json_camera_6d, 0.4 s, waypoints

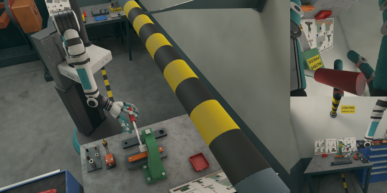R -60 121 1048, 89 41 18, 44 -71 -55, 83, tips 0 -94 145, 92 -29 144, 14 20 147, -18 24 147, -91 -30 144. Base. Camera 1065, -3 -68 -73
{"arm": {"position": [-0.060, 0.121, 1.048], "rotation": [0.101, -0.564, 0.819, 0.438, -0.714, -0.546], "gripper": 0.083, "thumb": [0.000, -0.094, 0.145], "index": [0.092, -0.029, 0.144], "middle": [0.014, 0.020, 0.147], "ring": [-0.018, 0.024, 0.147], "little": [-0.091, -0.030, 0.144]}, "base": [0.000, 0.000, 0.000]}

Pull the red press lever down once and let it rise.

{"arm": {"position": [-0.061, 0.134, 1.060], "rotation": [0.070, -0.523, 0.850, 0.446, -0.746, -0.495], "gripper": 0.068, "thumb": [0.000, -0.094, 0.146], "index": [0.092, -0.030, 0.143], "middle": [0.015, 0.019, 0.147], "ring": [-0.016, 0.013, 0.144], "little": [-0.092, -0.030, 0.144]}, "base": [0.000, 0.000, 0.000]}
